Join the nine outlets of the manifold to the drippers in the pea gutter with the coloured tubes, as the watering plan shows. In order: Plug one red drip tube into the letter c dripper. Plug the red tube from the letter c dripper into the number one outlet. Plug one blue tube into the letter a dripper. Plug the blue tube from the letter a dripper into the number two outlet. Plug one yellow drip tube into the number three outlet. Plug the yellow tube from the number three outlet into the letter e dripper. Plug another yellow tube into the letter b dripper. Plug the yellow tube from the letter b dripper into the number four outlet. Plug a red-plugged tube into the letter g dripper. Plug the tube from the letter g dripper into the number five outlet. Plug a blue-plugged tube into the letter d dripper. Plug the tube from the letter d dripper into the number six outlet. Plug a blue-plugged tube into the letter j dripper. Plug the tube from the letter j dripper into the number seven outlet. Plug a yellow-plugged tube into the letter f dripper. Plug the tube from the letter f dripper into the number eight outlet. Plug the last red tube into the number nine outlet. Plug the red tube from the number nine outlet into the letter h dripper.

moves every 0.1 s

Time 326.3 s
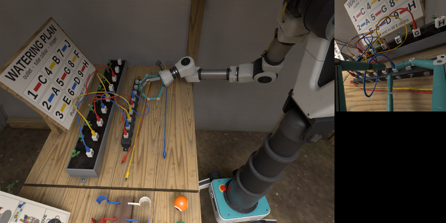C549 R460678434411536472515581556027t500481667i518510668m483510668e610640429

R501499499e503514511
Re502510508
hold
hold
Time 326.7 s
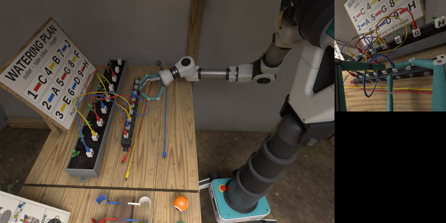C549 R460678434411536472515581556027t500481667i518510668m483510668e611643432

hold
hold
R510496502501495498500
R519493507503490496500t500503498i497498498m504498498
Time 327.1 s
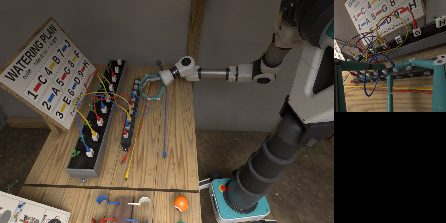C549 R462678434412537470515581557027t500481667i518510667m483510668e611643432

R528490516507483492500t500502500i498499500m502499500
R532489523511477489500t500502499i497498499m503499499
R533488531516472487500t500505498i494497497m505497497
R533488537521468485500t500499501i500500501m499501501
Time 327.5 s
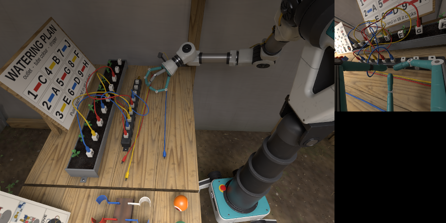C549 R470677439423548458510574567018t500484666i514508666m487508666e613634448

R533487542524465483500t500498502
R532488546525465482500
R530493550526468482500
R529499553527472483500e467444545
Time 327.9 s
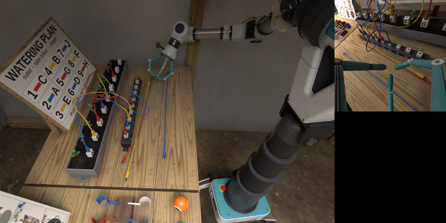C549 R484676455455574451491551586023t500482668i515509668m484509668e605614470

R527506557528476484500
R526510561528479485500
R524512563528481485500
R524514564528482486500
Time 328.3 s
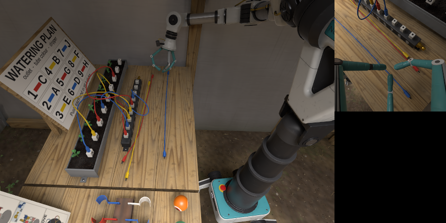C549 R493681475478592468476527593023t500482668i515509668m484509668e597599481

R523515562528483486500
R522518558526485487500
R519523549522488489500
R516528540516491491500e482503497
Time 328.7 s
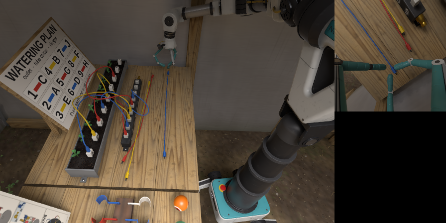C549 R500688494494599491464506593023t500482668i515509668m484509668e590589485

R512531529512494494500e485514493
R509529521508496495500
R506521512
hold
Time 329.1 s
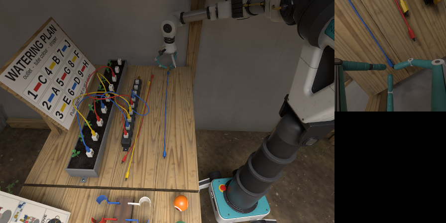C549 R503697502500600499460501591023t500482668i515509668m484509668e586592483

hold
hold
hold
R501506495
R501514491500499501500
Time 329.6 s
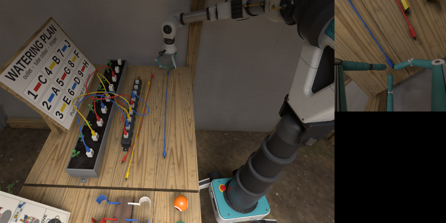C549 R503698502500600500459500591023t500482668i515509668m484509668e586593483

R501520489
R501519491
R501517494501499500500
R502514496
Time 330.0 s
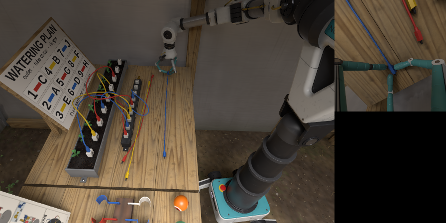C549 R503704499500600500459500591023t500482668i515509668m484509668e585597481

hold
hold
hold
Rt500501501i498498500m502498500
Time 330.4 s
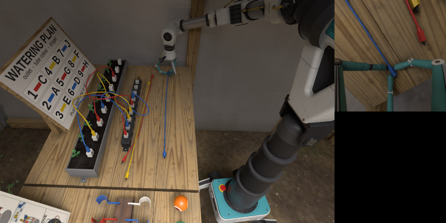C549 R503705499500600500458500591022t500483666i515509667m484509667e584598480

Rt500504501i496497500m504497500
hold
Rt500504501i500501500m500501500
Rt500499500i498499499m502500499
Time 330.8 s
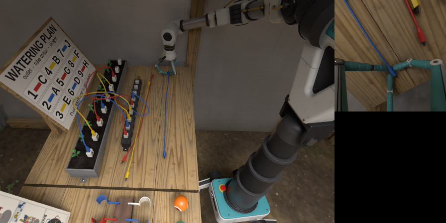C549 R503705499500600500458500591016t500487666i513508667m486507667e584598480

Rt500501499i495497497m505498497
hold
R502498499m504498499
R502494499i495498499
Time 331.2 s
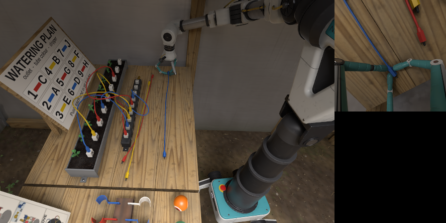C549 R503706499500600500458500591015t500487665i513507666m488506666e584598480

R502488500
R501482500
R501475499t500502499
R501472499e504488506
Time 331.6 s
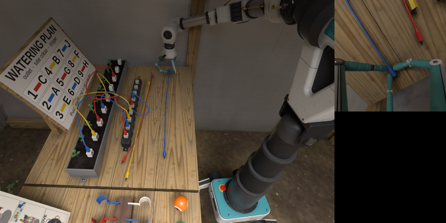C549 R503702499500600500458500591015t500487666i513507667m488506667e585595482

R502478498m504500498
R502486499i495497497
hold
Rm504500499
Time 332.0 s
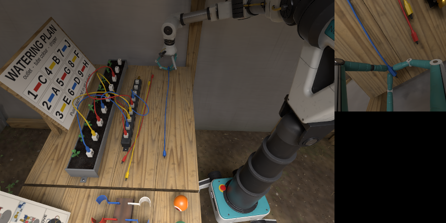C549 R503697499500600501458500591015t500487666i513507667m488506666e586592483

hold
Rm503500499
R500497498t500503499i493497497m505498498
R495490497501503501500t500506497i490495495m508496496
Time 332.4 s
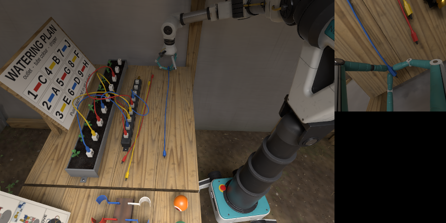C549 R503697499500600500458500591015t500487666i513507667m488506666e586592483

R489481494503506502500m509496496
R481470492504510504500t500506497i490494495m509496496
R476462490505513505500i490494495
R471456488505517509500t500505498i489493494
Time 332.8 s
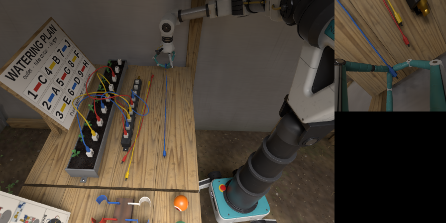C549 R498690498497600504466495594009t500490664i512508667m491503665e585589484

R468453487503520513500e501486505
R467452487500523517500t500505498m507498497e508488505
R468453487497525520500e513496503
R469459490493527522500e518506500
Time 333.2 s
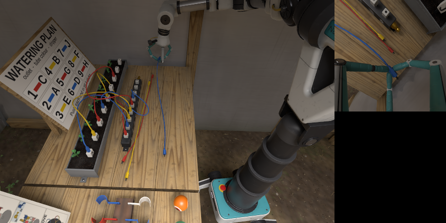C549 R487675494483598508490490599009t500490665i512508668m491503665e587584486

R469466494490530524500e520519495
R470474498486532525500
R470479501484533526500
R471483503481533526500
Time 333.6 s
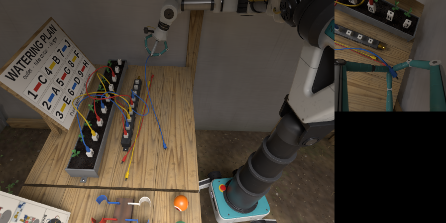C549 R475666493461592506524504597009t500490664i512508668m492502665e593590484

R471485504480533527500
R471486504478532528500
R471487504477531528500
R472487503476530529500
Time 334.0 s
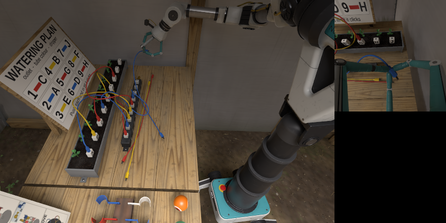C549 R464661495437578504550536579009t500490664i512508668m492502665e598604478

R472486503475529529500e505556460
R472486503475528530500
R471486503475526531500
R470487503475524533500
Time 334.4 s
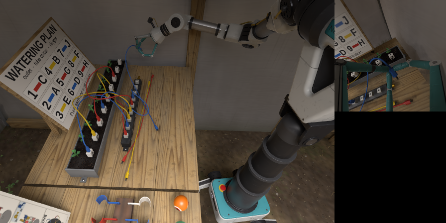C549 R453656496418556508553570548009t500490664i512508668m492502665e599621465

R469488503477521533500
R467495504484517530500
R464504506492512525500
R462516508503507517500
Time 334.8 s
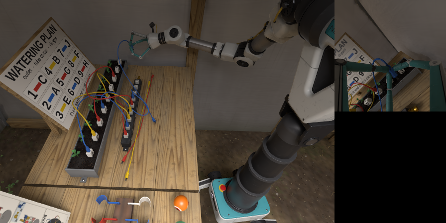C549 R442652499406529516532592523009t500490664i512508668m492502665e592635449

R461524509510503510500
R464528507512501505500
R468527505511500503500
R475524503508500502500
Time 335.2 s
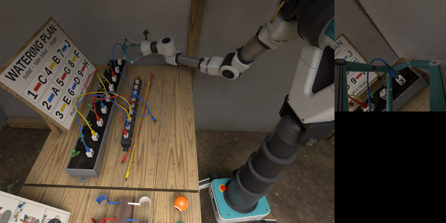C549 R430660502404519520525592531009t500490664i512508668m492502665e573640435

R481519501
R489512500503501500500
hold
R499501499
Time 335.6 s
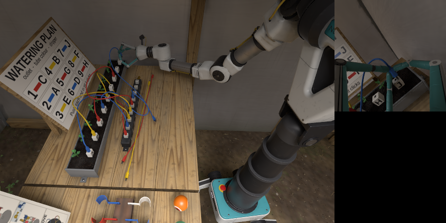C549 R425665503404517521524590535009t500490664i512508668m492502665e563639430

hold
hold
hold
hold
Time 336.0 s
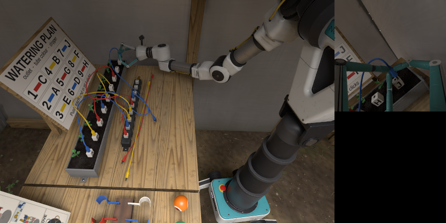C549 R425665503404518522524590535009t500490664i512508668m492502665e563639430

hold
R502497499
R502496499
hold
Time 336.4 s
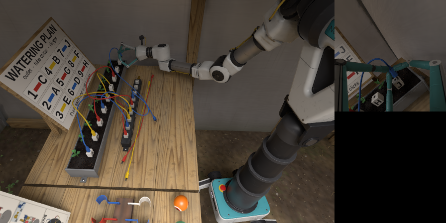C549 R425665503404518522524590535009t500490664i512508668m492502665e563639430

hold
hold
hold
hold
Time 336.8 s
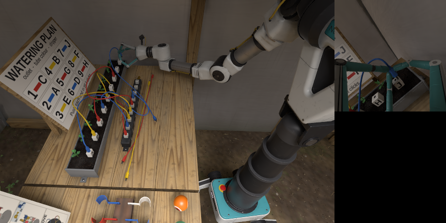C549 R425665503404518522524590535009t500490664i512508668m492502665e563639430

hold
hold
hold
hold
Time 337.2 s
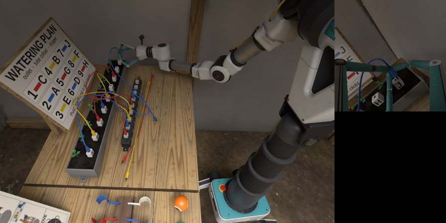C549 R425665503404518522524590535009t500490664i512508668m492502665e563639430

hold
hold
hold
hold
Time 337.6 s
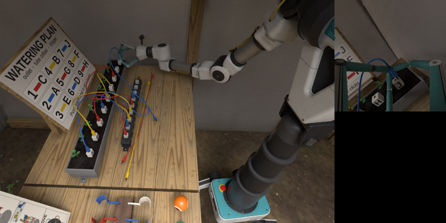C549 R425665503404518522524590535009t500490664i512508668m492502665e563639430

R497500494502500504500
R493501490503500508500t500504499i490493495m505499498
R491503488502500508500t500503500i491494496m504500499
R492503491i492494496
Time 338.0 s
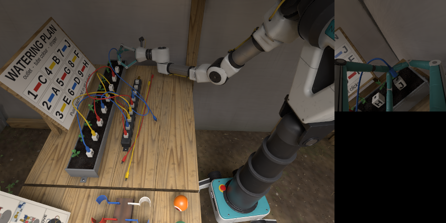C549 R423665501403512521519591537009t500490665i512508668m492502665e558639425

R495503496m504500499
R497503498
R499503499
R499503499
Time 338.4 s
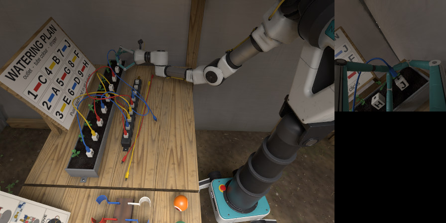C549 R421667500403510522518591538009t500490666i512508669m491503666e555638423

R501502499t500502499
Ri493494495m503500499
R504501499500500495500
R506500499499499489500
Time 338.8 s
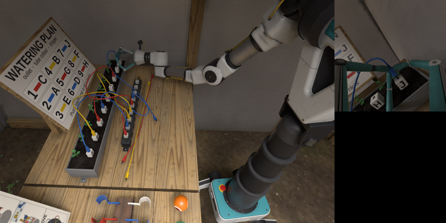C549 R421668500403511522518591538009t500489666i512507669m492502665e555638424

R508499499499499484500
R508499499498500483500m503501499e534496545
R507500498499500488500e524494536
R505500498499500493500e512494522
